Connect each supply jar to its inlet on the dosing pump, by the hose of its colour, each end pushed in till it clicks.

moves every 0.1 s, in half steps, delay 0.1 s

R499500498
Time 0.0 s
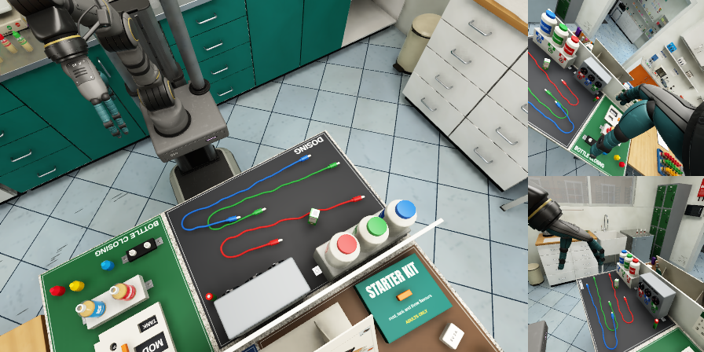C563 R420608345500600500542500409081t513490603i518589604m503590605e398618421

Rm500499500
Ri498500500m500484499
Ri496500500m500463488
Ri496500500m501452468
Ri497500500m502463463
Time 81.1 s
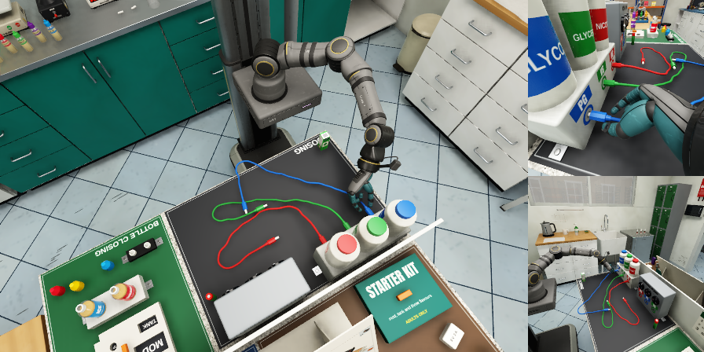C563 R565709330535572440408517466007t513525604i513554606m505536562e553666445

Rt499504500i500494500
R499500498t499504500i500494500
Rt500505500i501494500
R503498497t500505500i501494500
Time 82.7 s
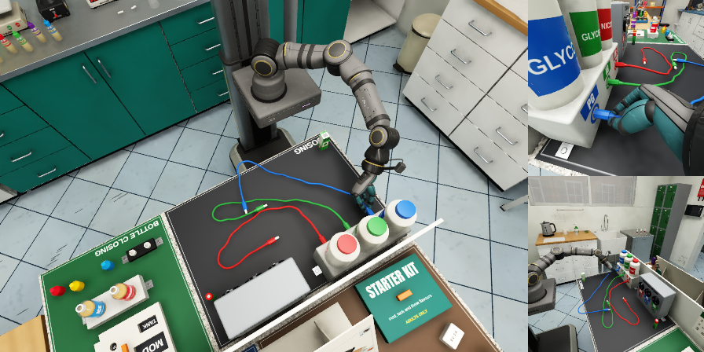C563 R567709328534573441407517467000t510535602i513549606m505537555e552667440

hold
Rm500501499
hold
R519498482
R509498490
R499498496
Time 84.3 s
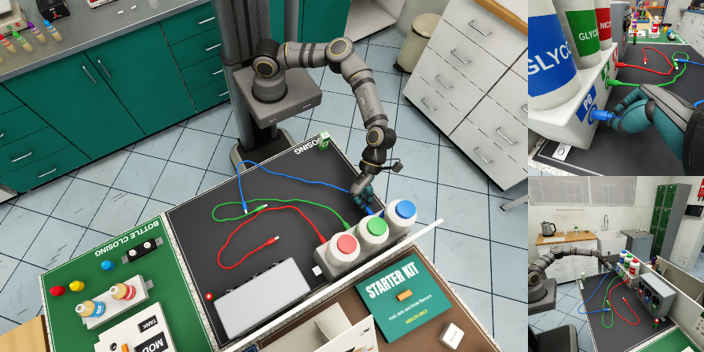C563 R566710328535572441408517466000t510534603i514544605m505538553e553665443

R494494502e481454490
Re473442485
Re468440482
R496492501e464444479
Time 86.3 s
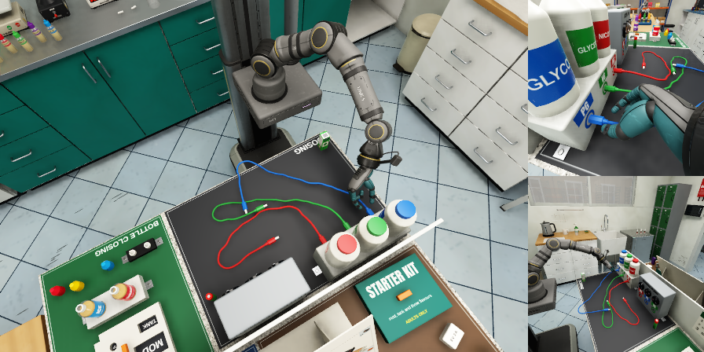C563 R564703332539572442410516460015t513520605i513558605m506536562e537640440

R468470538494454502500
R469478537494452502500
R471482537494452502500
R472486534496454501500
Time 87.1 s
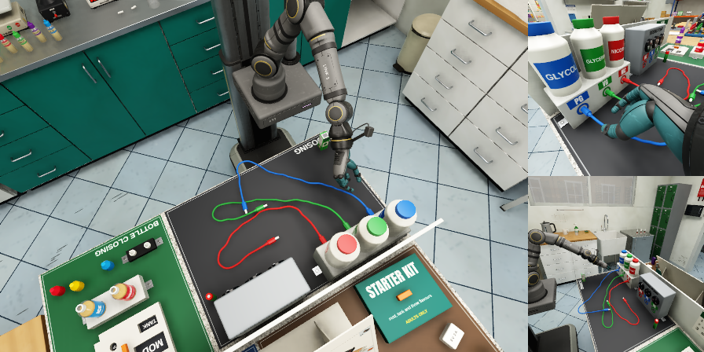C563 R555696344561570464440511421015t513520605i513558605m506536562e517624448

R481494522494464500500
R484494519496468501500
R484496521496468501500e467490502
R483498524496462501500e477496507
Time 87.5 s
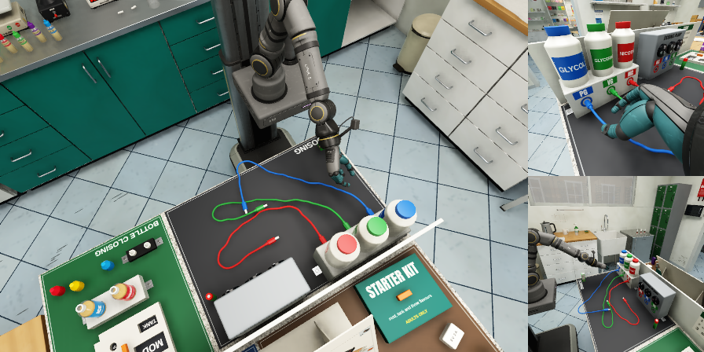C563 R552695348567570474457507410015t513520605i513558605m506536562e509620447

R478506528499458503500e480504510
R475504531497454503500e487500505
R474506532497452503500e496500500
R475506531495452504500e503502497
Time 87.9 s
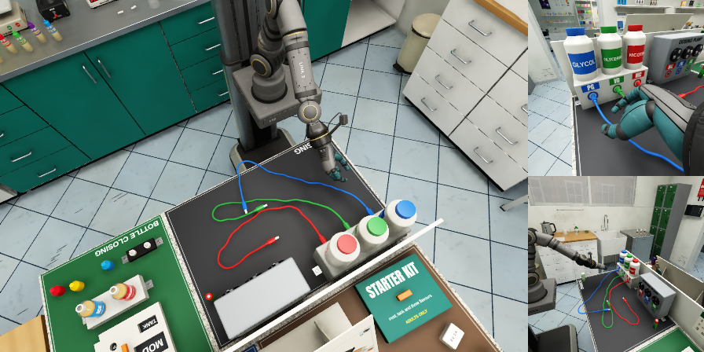C563 R549695352570570488479505402015t513520605i513558605m506536562e506620448

R476508533495452504500e508504493
R474508533496452501500e515506488
R472510534496452501500e520510484
R473510536496452501500e523512481
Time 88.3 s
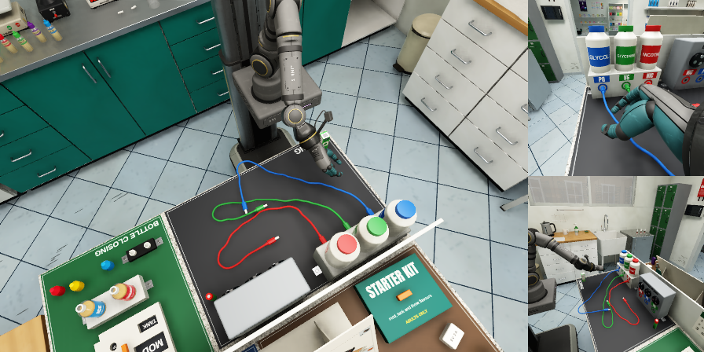C563 R545696359570571507508502400015t513520605i513558605m506536562e508621447

R470512539494454502500e526514479
R468514545494454502500e526514479
R471514541496462501500e523514481
R481510529498474501500e516510485
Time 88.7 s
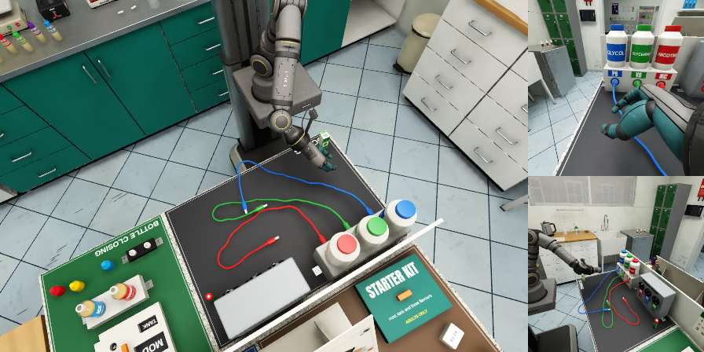C563 R541698365566572520530499405015t513520605i513558605m506536562e512623444

hold
R495500504
hold
hold
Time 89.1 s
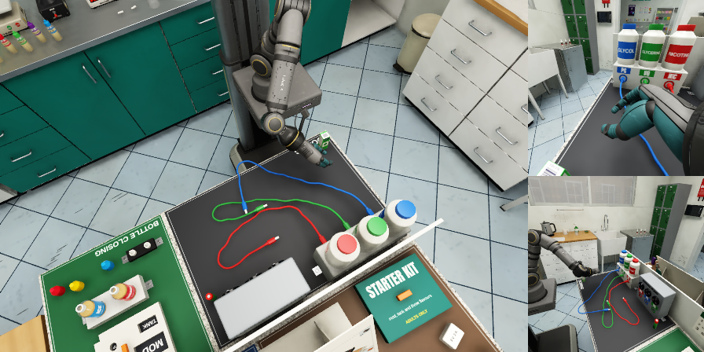C563 R539699368564573525538498407015t513520605i513558605m506536562e513624443

R499500498
B500498500
B501490500
B502479500
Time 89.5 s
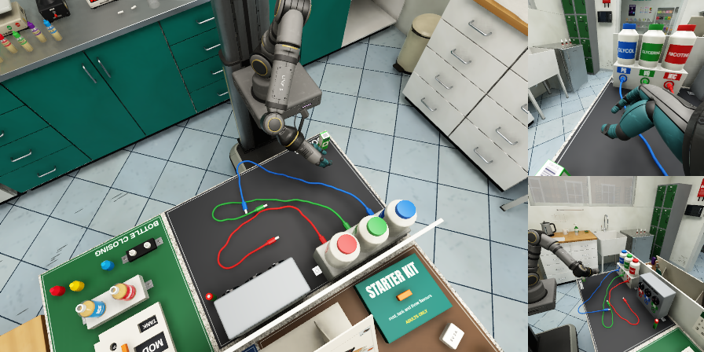C563 R538699368564573525538499407015t513520605i513558605m506536562e512624442

B503468500
B503457500
B504449500
B505442500
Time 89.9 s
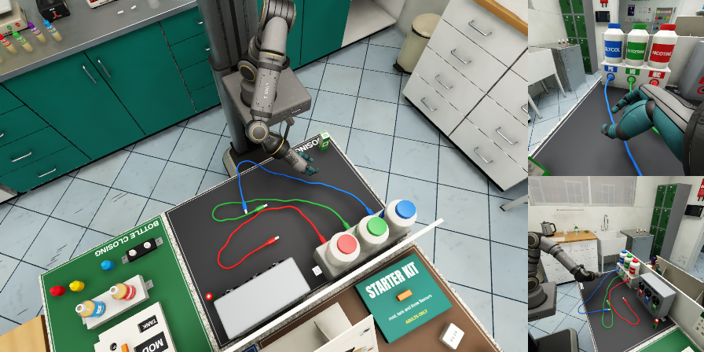C563 R522699359564573525538499407015t513520605i513558605m506536562e497624433

B505437500
B505434500
B506434500
B506436500
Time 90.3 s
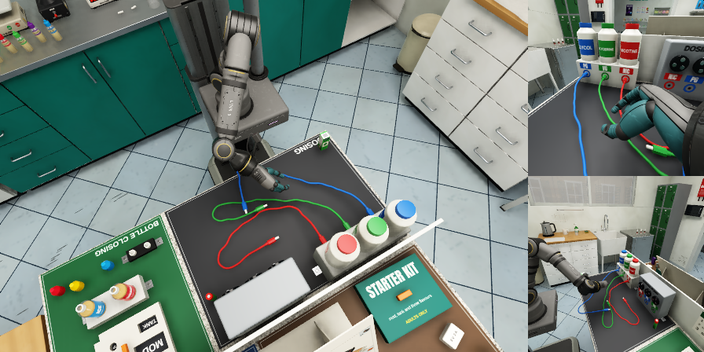C563 R498699345564573525538499407015t513520605i513558605m506536562e472624419

B505440500
B504446500
B504454500
B503464500
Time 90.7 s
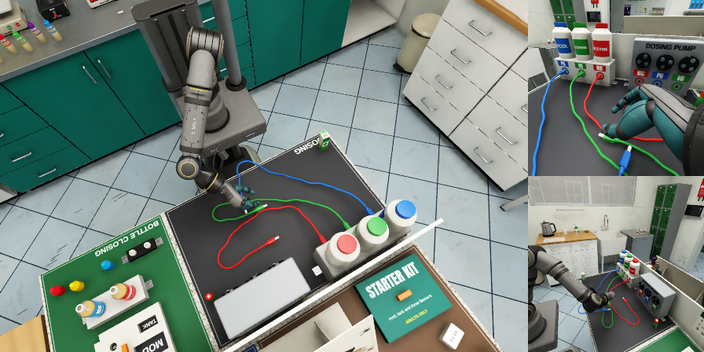C563 R477699333564572525538499407015t513520605i513558605m506536562e452624407

B502474500
B501485500
hold
hold
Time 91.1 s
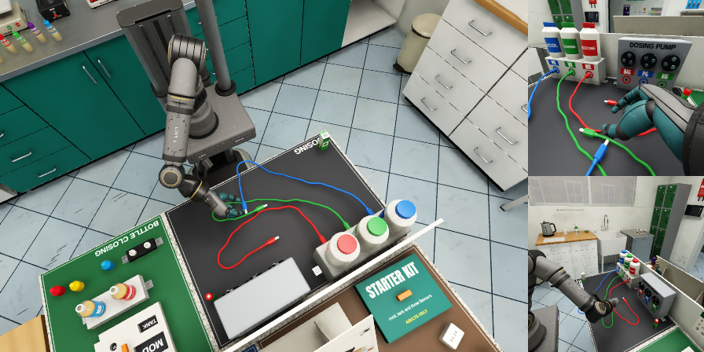C563 R470699329564572525538499407015t513520605i513558605m506536562e445624404

hold
hold
hold
hold
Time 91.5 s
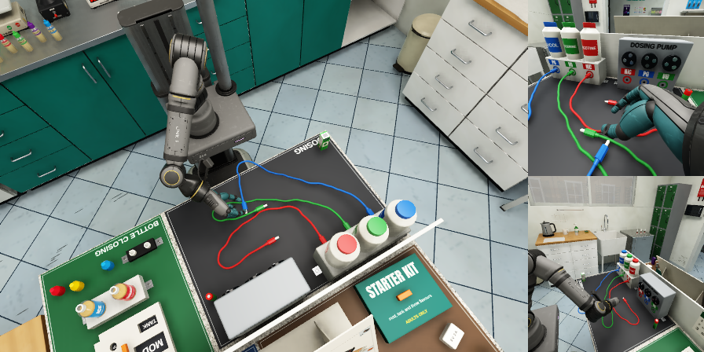C563 R471699329564573525538499407015t513520605i513558605m506536562e445624404

Re508504499
hold
hold
hold
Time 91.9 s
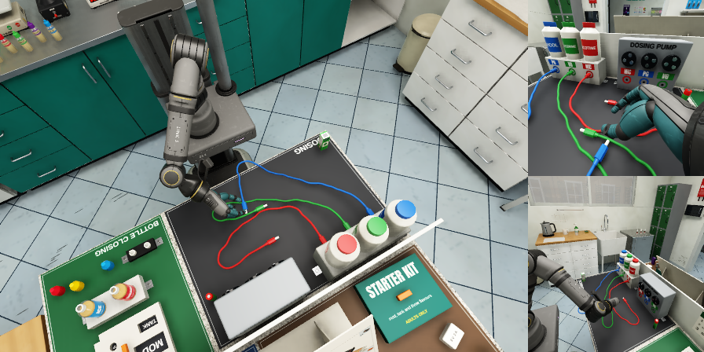C563 R471699329564573525538499407015t513520605i513558605m506536562e446624404

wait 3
R502500499
hold
R502498499
hold
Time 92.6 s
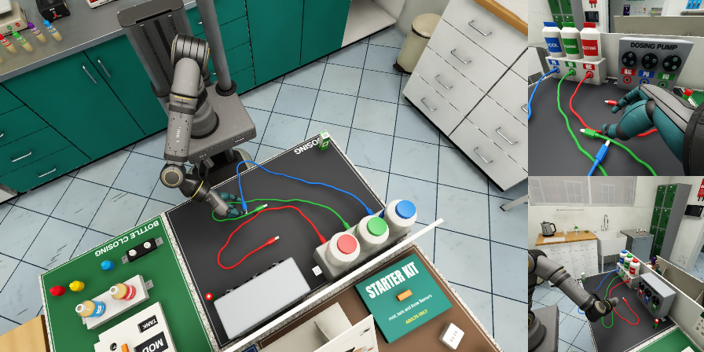C563 R471699329564573525538499407015t513520605i513558605m506536562e446624404

hold
hold
R513518506494498500500e515506501
R527536513485496501500e530512501
R540552521475492501500e539516500
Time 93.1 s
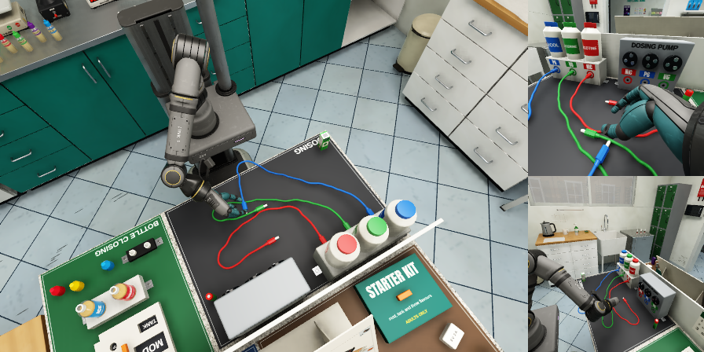C563 R473701330564573524539496408015t513520604i513558605m506536562e448625404

R547562523468490501500
R545566521473492502500e550528491
R537568518481496501500e557536487
R524560512490498502500e552538484
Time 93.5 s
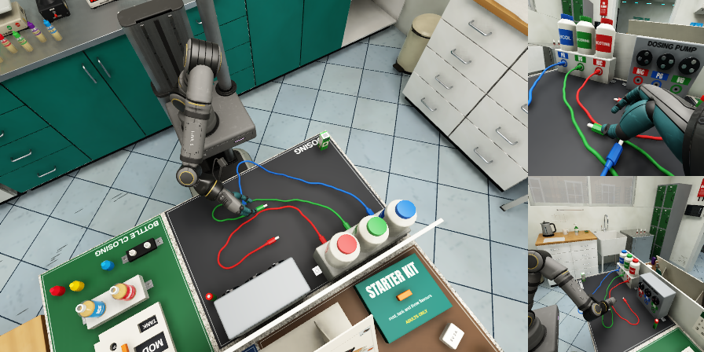C563 R481713334562577515543482411015t513520605i513558605m506536562e456629403

R512550508
R501532508
R495516510
R491506516
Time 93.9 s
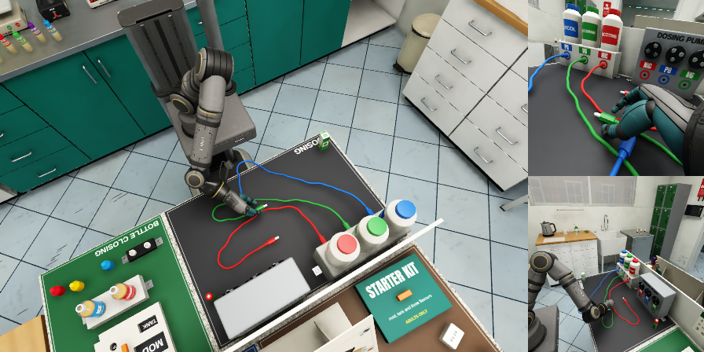C563 R481718335562577514543481412015t513520605i513558605m506536562e460633401

R491502516
R491502516508500503500
R492504512516500509500
R494504507524500512500
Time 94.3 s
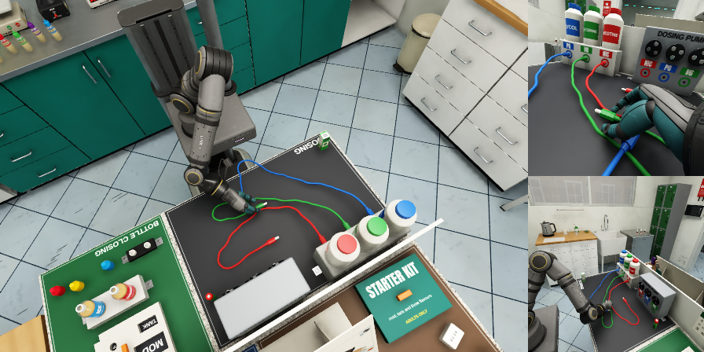C563 R480718338561578516543485411014t513521604i513559605m506536562e460632402

R496506501527500513500
Rt499499500
Ri500499500
R499502498505500502500i499498500
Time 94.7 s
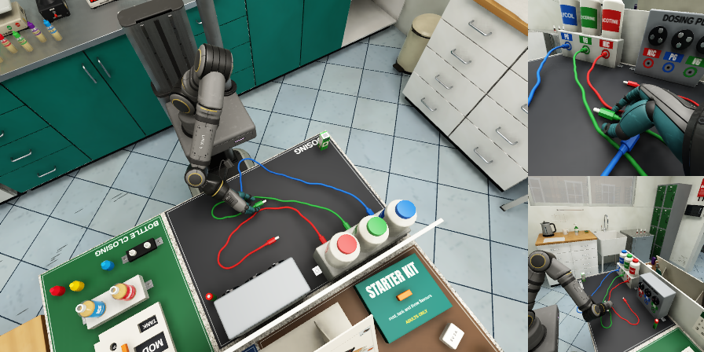C563 R480719338556579525544497410014t513521604i513559605m506536562e460632403

Rt499498500
hold
hold
R504496499
R506488498500498500500
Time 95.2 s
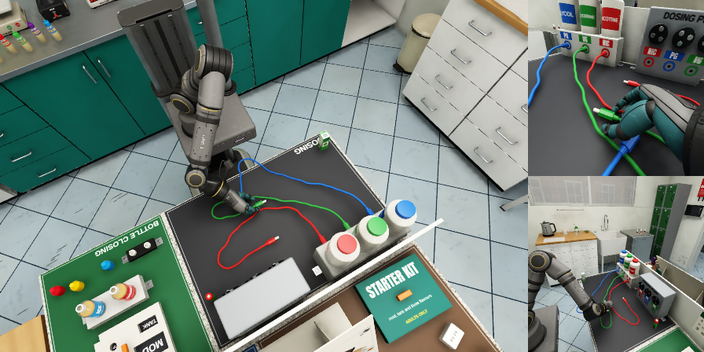C563 R480719338556579526544498410015t513520604i513558606m506536562e460632403

R504488500t499499501
R500490504500498500500
R495496510t500501500
R492500514i501500500
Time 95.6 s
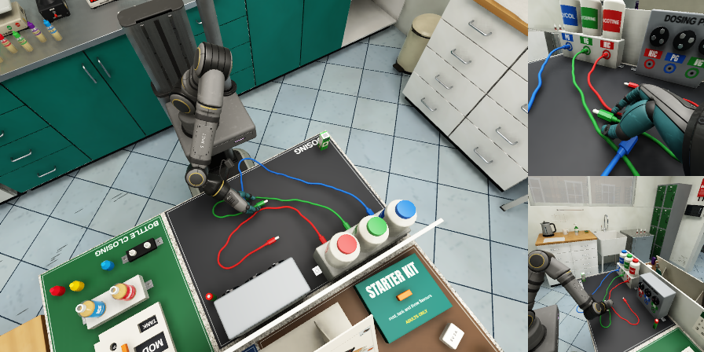C563 R480717338556579526545498411015t512519605i512558605m506536562e459631404

R492504514
R494506511
R495510508
R497510503
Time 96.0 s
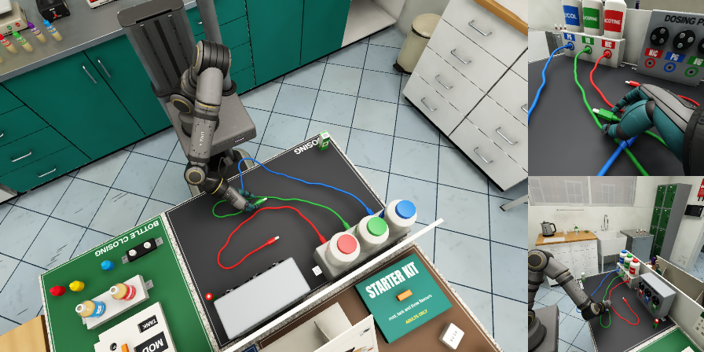C563 R479718340556579526545498411014t512521604i513559606m506536562e459630404

R498510501i499499499
Rt500499500
hold
hold
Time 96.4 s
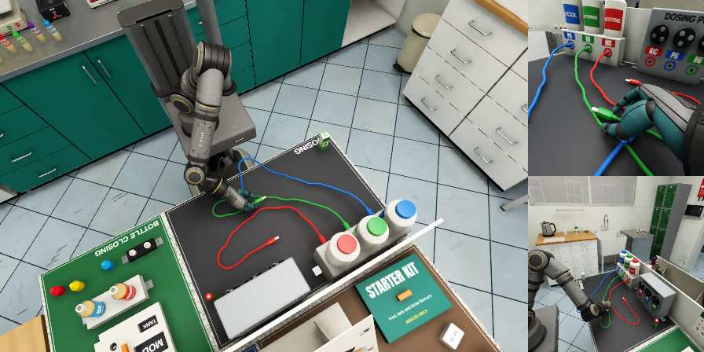C563 R479719341556579526545498411013t514522604i513558605m506536562e459631404

Ri500499500
Rt498498501
R503502501t497497501
R506496500502498495500i500499501
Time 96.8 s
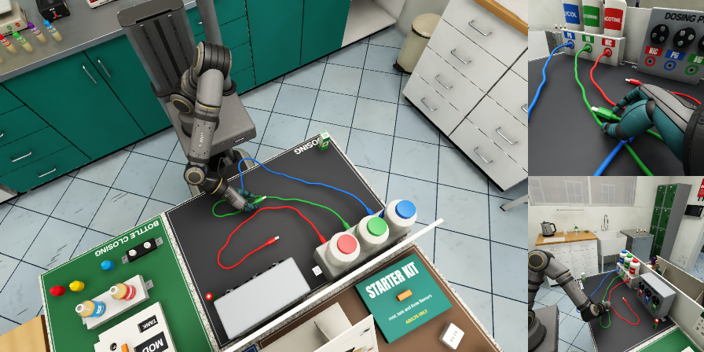C563 R479719341556579526545498411013t514522604i512558605m506536562e459631404

R511490500503496492500
R508490503503496492500
R501492508t498497500
R495496510t500499500i500500499
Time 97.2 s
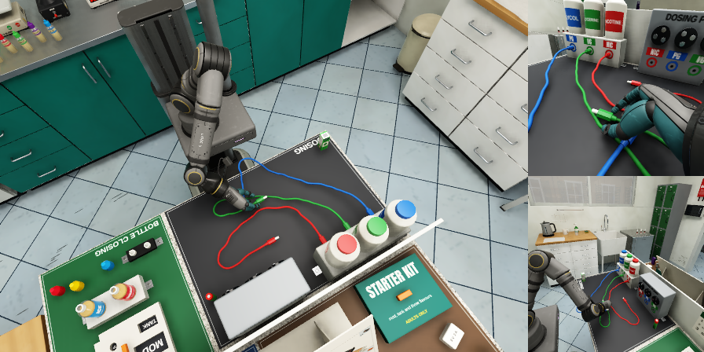C563 R480717341558577529546498411015t512519605i512558606m506536562e459631403

R492500514t501501500
R492504512
R492506512
R494510507
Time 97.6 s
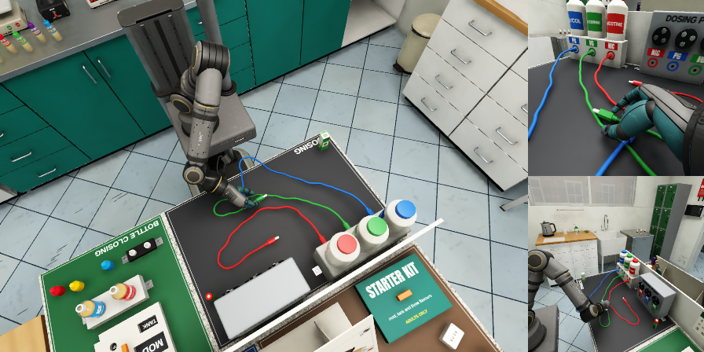C563 R479717343558576529546498411015t512520605i512559605m506536562e458630404

R497512503
hold
Ri500498500
hold
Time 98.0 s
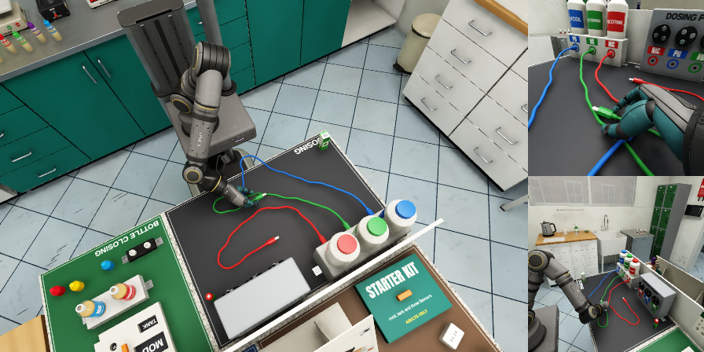C563 R479719344558576529546498411015t513521605i512560605m506536562e459631403

Ri501497500
hold
hold
Rt499499499
